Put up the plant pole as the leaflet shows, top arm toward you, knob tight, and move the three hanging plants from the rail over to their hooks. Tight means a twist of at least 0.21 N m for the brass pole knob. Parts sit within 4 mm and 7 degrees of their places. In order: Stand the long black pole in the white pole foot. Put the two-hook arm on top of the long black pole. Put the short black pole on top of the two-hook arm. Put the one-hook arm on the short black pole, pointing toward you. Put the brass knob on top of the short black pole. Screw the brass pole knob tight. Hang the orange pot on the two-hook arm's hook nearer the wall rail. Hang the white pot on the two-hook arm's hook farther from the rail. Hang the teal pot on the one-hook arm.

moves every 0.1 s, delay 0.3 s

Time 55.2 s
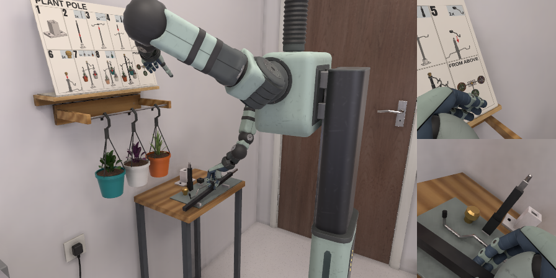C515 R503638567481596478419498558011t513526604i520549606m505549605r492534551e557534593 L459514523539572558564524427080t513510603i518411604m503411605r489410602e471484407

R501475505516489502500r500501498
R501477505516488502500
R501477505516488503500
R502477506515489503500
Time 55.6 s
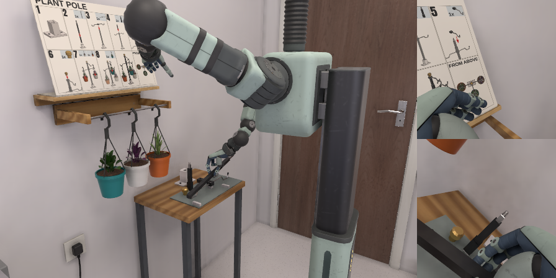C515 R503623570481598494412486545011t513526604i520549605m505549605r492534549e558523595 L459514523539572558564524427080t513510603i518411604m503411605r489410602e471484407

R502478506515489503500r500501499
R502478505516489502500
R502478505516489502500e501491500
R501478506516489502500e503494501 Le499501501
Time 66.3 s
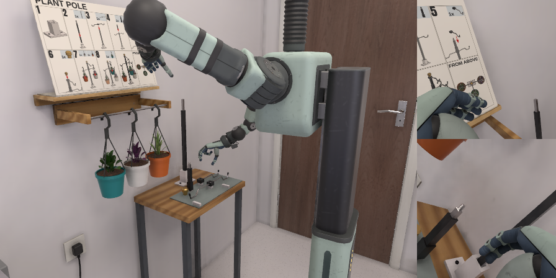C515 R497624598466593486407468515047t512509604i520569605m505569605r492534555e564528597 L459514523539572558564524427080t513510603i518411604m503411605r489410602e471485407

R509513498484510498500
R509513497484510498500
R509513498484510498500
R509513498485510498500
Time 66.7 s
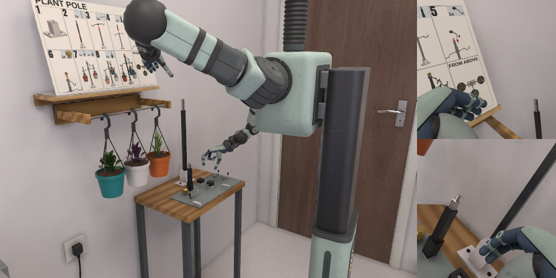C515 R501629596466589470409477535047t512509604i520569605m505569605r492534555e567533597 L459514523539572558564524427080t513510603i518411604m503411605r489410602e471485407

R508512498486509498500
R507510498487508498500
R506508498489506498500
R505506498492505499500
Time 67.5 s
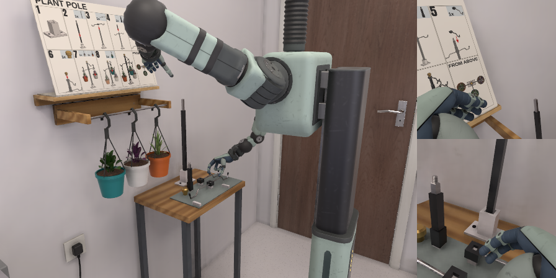C515 R506638595460575447420499559047t512509604i520569605m505569605r492534555e571543595 L459514523539572558564524427080t513510603i518411604m503411605r489410602e471485407

hold
hold
R500499498
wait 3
R497505495t500504500i500496500m500497500
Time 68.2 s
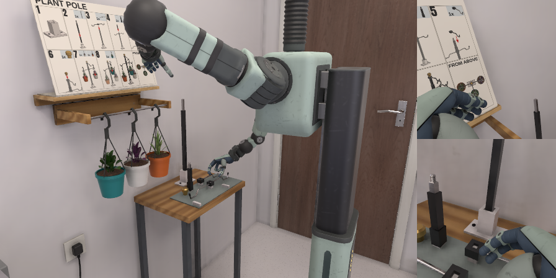C515 R506638594460575447420499560047t512509604i520569605m505569605r492534555e571543595 L459514523539572558564524427080t513510603i518411604m503411605r489410602e471485407

R494511490500500499500t500506500i500495500m500495500
R492514487i500495500m500495500
R492513488t500505500i500495500m500495500
R494512490t500504500i500496500m500495500
R495509492t500504500i500496500m500495500
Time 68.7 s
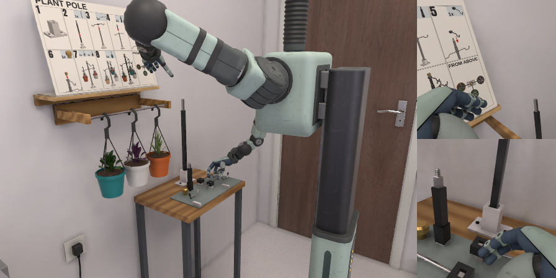C515 R504642591461575447420500560039t512514604i520565605m505565605r492534555e568546593 L459514523539572558564524427080t513510603i518411604m503411605r489410602e471485407

R497505495t500504500i500496500m500495500
Rt500504500i500496500m500495500
Rt500504500i500496500m500495500
Rt500504500i500496500m500501500
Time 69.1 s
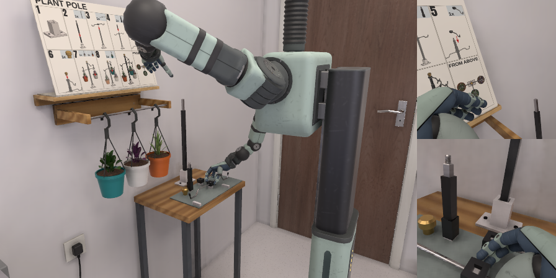C515 R501646588461575447420500560029t512518604i520560605m505559605r492534555e566550590 L459514523539572558564524427080t513510603i518411604m503411605r489410602e471485407

Rt500505500i500498500m500501500
Rt500503499m500497499
Rt501508498i499496499m500494498r500500499
Rt501512496i499493498m500491497r500500497
Rt501513496i499492498
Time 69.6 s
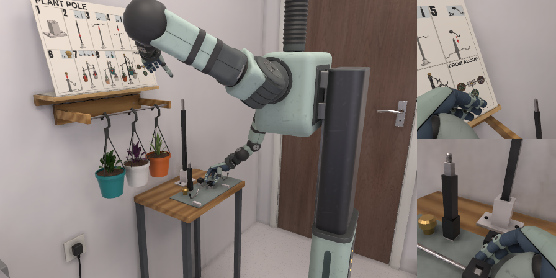C515 R501646588461575447420500560023t513522605i520558606m506558606r492534555e566550590 L459514523539572558564524427080t513510603i518411604m503411605r489410602e471485407

Rt501513496
Rm499492498r500500498
Rr500500498
R502499500t501513497r500500498
hold
Rr500501498
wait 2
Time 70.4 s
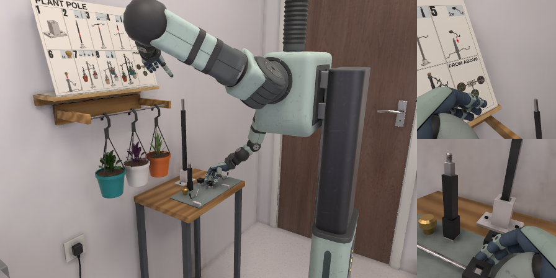C515 R501646588461575447420500560021t513523604i520557605m505557606r492534550e566550590 L459514523539572558564524427080t513510603i518411604m503411605r489410602e471485407

R501486499r500501498
R501473499e507473514
R501459499e510461518
R500451499
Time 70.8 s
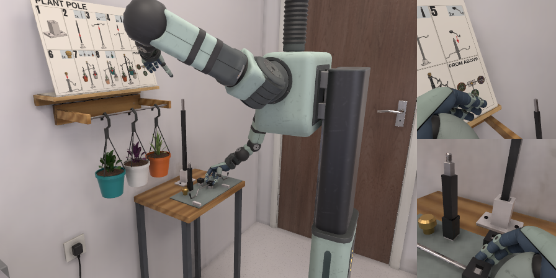C515 R501644588461575447420500560021t513523604i520557605m505557606r492535548e566548591 L459514523539572558564524427080t513510603i518411604m503411605r489410602e471485407

R499445500
R498444500
R496444501
R494444503
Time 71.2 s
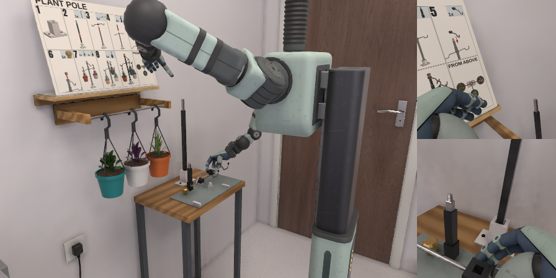C515 R501626588461575447420500560021t512523604i520556605m505556606r492535547e572530598 L459513523539572558564524427080t513510603i518411604m503411605r489410602e471485407

R492444504
R490445505
R488445506500500501500e515468497
R486446508e514472496
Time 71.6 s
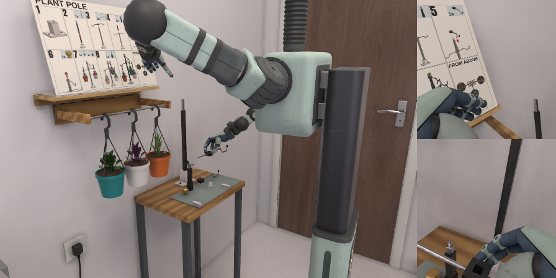C515 R499603590461575447420500560021t512523604i520556605m505556606r492535547e579512600 L459514523539572558564524427080t513510603i518411604m503411605r489410602e471485407

R485446508
R485446508
R485446508
R485447508
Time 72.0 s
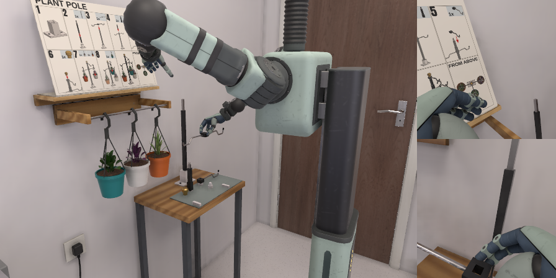C515 R493581593460575447420499560021t512523604i520556605m505556606r492535547e585499599 L459514523539572558564524427080t513510603i518411604m503411605r489410602e471484407

R485446508500500501500
R485446508
R483447509
R481452512501500501500
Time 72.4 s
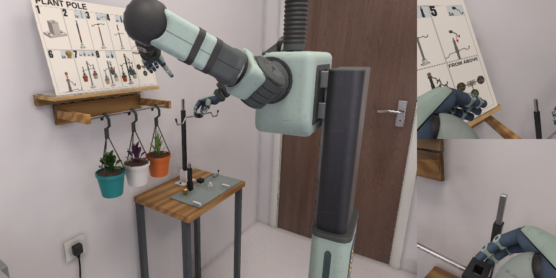C515 R487559596460575447420499560021t512523604i520556605m505556606r492535547e587488595 L459514523539572558564524427080t513510603i518411604m503411605r489410602e471484407

R475469516
R471487520
R473501519
R480505515
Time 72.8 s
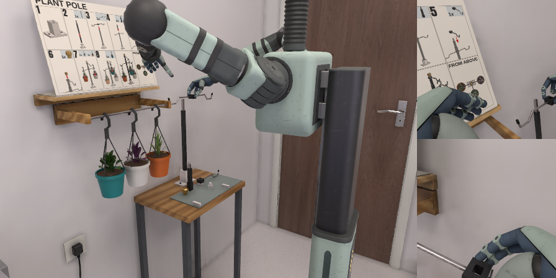C515 R479540602459575448420498560021t512523604i520556605m505556606r492535547e583481591 L459513523539572558564524427080t513510603i518411604m503411605r489410602e471484407

R491504508
hold
hold
R502498498
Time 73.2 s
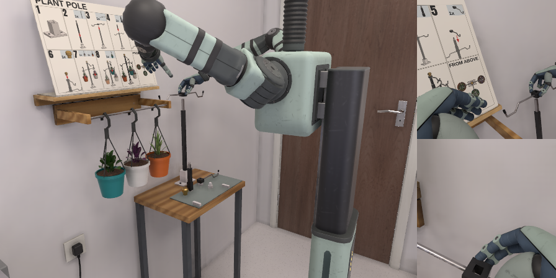C515 R469542608459575447420498560021t512523604i520556605m505556606r492535547e573484592 L458514523539572558564524427080t513510603i518411604m503411605r489410602e471484407

R500500499
R500502500501500499500
R501504500502500499500
R502504499
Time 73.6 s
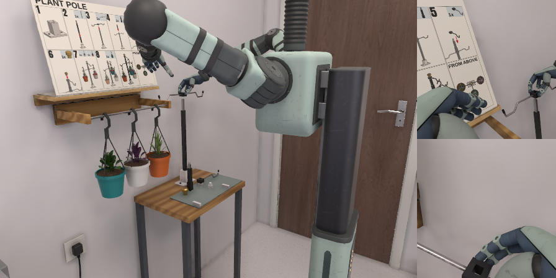C515 R470541608459574448420498560021t512523604i520556605m505556606r492535547e573484592 L459513523539572558564524427080t513510603i518411604m503411605r489410602e471484407

R502504498
R502505499
R501505499
R501505499
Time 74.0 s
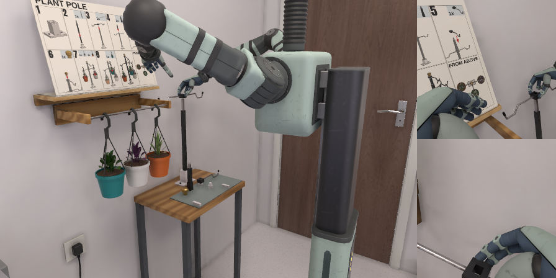C515 R470544608460576449420498560021t512523604i520556605m505556606r492535547e572484592 L459514523539572558564524427080t513510603i518411604m503411605r489410602e471484407

R501505499
R501505499
R501504499
R501504499
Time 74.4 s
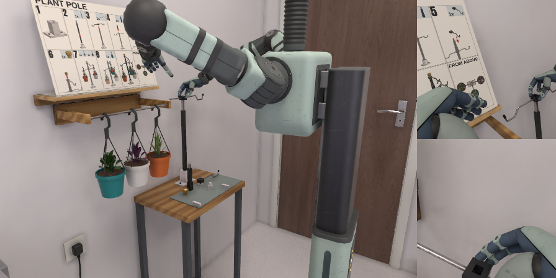C515 R470546608459576449420498560021t512523604i520556605m505556606r492535547e572485592 L459514523539572558564524427080t513510603i518411604m503411605r489410602e471484407

R501505499
R501505499
R501505499
R501505499
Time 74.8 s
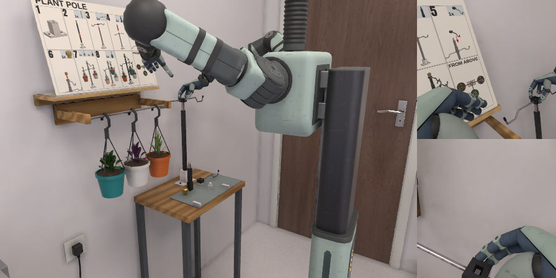C515 R470549608459576449420498560021t512523604i520556605m505556606r492535547e571486593 L459514523539572558564524427080t513510603i518411604m503411605r489410602e471484407

R501505499
R501504499
R501504499
R501505499
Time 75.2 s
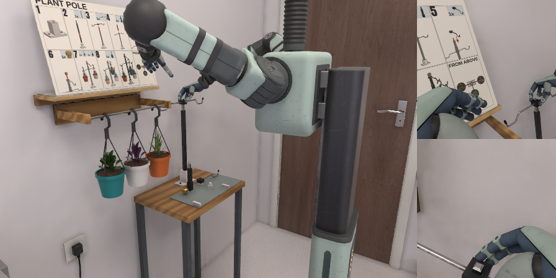C515 R470551608459576449420498560021t512523604i520556605m505556606r492535547e570488593 L459514523539572558564524427080t513510603i518411604m503411605r489410602e471484407

R502505499
R502505499
R501505499
R501505499
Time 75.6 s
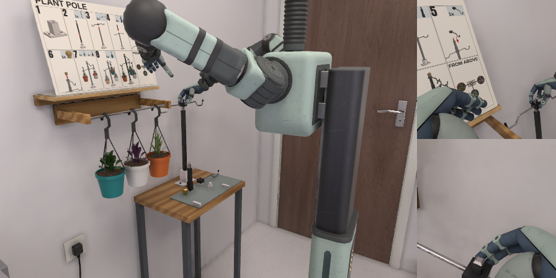C515 R470554608459576449420498560021t512523604i520556605m505556606r492535547e570489593 L459514523539572558564524427080t513510603i518411604m503411605r489410602e471484407

R501505499
R501504499
R501503499
R501503499
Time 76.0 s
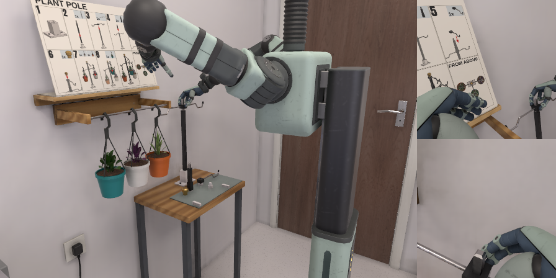C515 R470556608460576449420498560021t512523604i520556605m505556606r492535547e569490594 L459514523539572558564524427080t513510603i518411604m503411605r489410602e471484407

R501503499t500512497m500491497r500501500
R501502499
R501501498
R502501498500500499500
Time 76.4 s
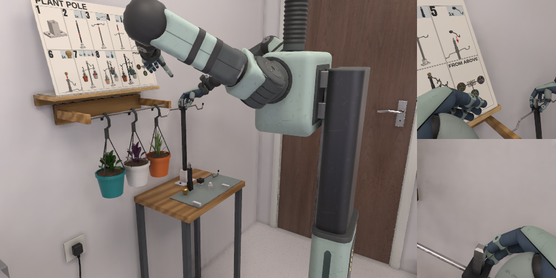C515 R470558608459576449420497560021t512523604i520556605m505556606r492536547e569491594 L459514523539572558564524427080t513510603i518411604m503411605r489410602e471484407

hold
hold
R501501500
Rt500507498i500497499m500496498
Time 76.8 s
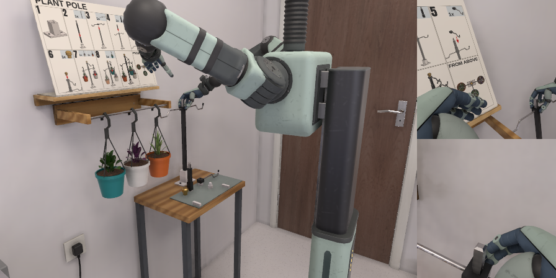C515 R470558608460576449420498560021t513522605i520556605m506556606r492536547e569491594 L459514523539572558564524427080t513510603i518411604m503411605r489410602e471484407

Rt499500500i500499500m500499500
R501500499t500499500i500501500m500501500
hold
R502499500t500499500i500502500m500501500
Rm500502500
R504494502t500495500i500505500m500506500
R507488506t500494500i500507500m500508500r500499504
R513481509i500505500r500498505
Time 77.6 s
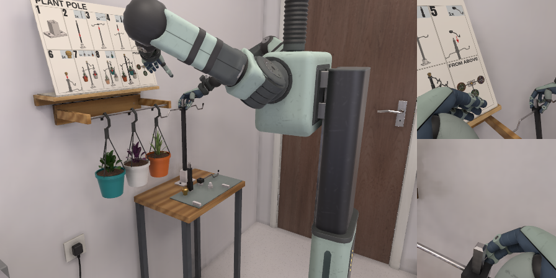C515 R470558609460576449420498560025t513520605i520558605m506558606r492536547e569491594 L459514523539572558564524427080t513510603i518411604m503411605r489410602e471484407

R521477509500500501500i500503500m499503499r500498506
R530484500498500502500r500499505
R537497485497500502500
R536515475496500502500e537508505
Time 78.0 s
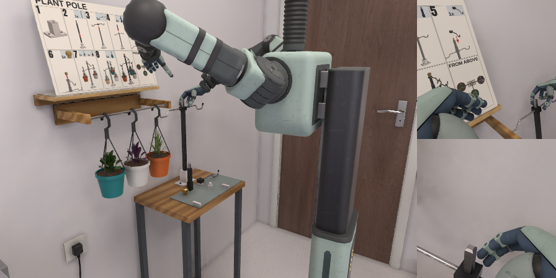C515 R473553612460576449420498560037t513515605i520564605m506565606r492535551e574488594 L459514523539572558564524427080t513510603i518411604m503411605r489410602e471484407

R529529472495499503500r500500501
R517541477495499503500
R506548483496500502500
R498552487497500502500
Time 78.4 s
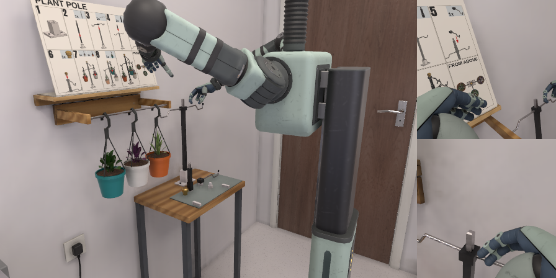C515 R487555605457572446420498560038t513514605i520565605m505565605r492534555e589491596 L459513523539572558564524427080t513510603i518411604m503411605r489410602e471485407

R495552489497500502500
R495551490497500502500
R496551489497500502500
R496551489497500503500
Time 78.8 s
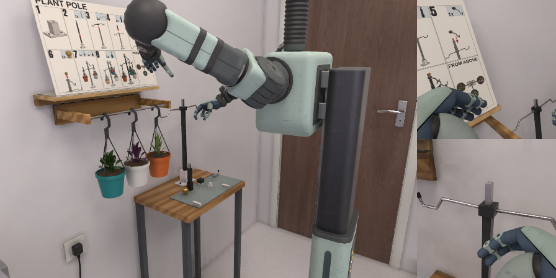C515 R489575599455568441420499560038t513514605i520565605m505565605r492534555e584502599 L459514523539572558564524427080t513510603i518411604m503411605r489410602e471484407

R496551490497500503500
R495552490497500502500
R495552490497500502500
R496549490498501502500
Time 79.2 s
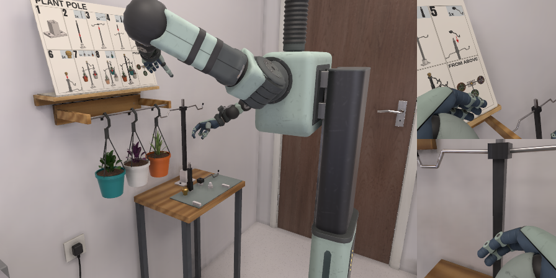C515 R487596595454563438420499559038t513514605i520565605m505565605r492534555e573518600 L459514523539572558564524427080t513510603i518411604m503411605r489410602e471484407

R496544491498501502500
R497537492
R498529493498500501500
R499518495
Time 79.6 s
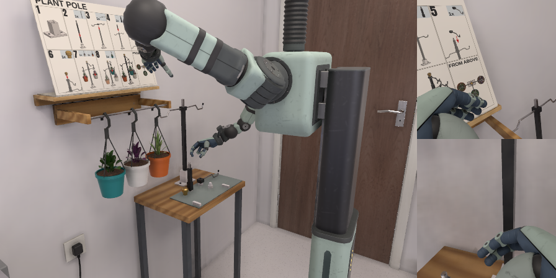C515 R484617591452560436420499560038t513514605i520565605m505565605r492534555e565538595 L459514523539572558564524427080t513510603i518411604m503411605r489410602e471484407

R500508498
hold
hold
hold
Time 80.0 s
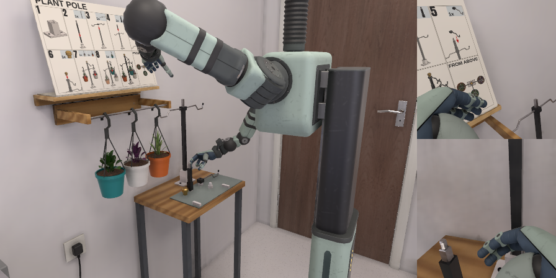C515 R483628589451558434420500559038t513514605i520565605m505565605r492534555e563548590 L459514523539572558564524427080t513510603i518411604m503411605r489410602e471484407

R497503493t500504500i500496500m500497500
R492507487t500505500i500495500m500496500
R490509484t500505500i500495500m500496500
R491509486t500505500i500495500m500496500
R492508487t500505500i500495500m500496500
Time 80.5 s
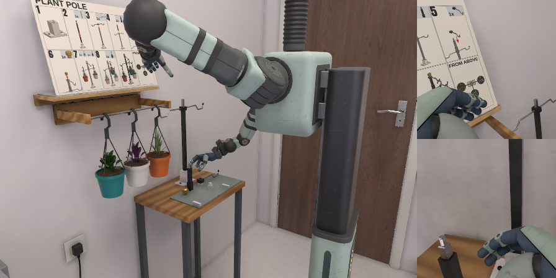C515 R482629587451558434420500559036t513515605i520563605m505564605r492534555e562549589 L459514523539572558564524427080t513510603i518411604m503411605r489410602e471485407

R494506489t500505500i500495500m500496500
R497502494t500505500i500495500m500496500
Rt500505500i500495500m500496500
Rt500505500i500495500m500496500
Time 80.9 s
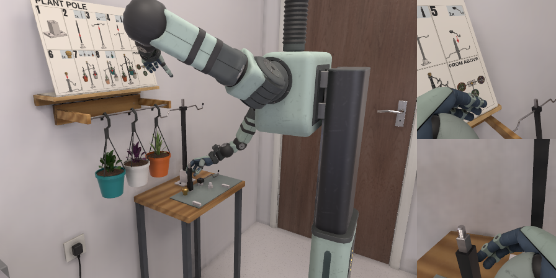C515 R478633582451558434420500559024t513521605i520557605m505559605r492534555e559553586 L459514523539572558564524427080t513510603i518411604m503411605r489410602e471485407

Rt500505500i500494500m500496500
Rt500501499i500499499m500496500
Rt500500499i500500499m500496500
Rm500495500
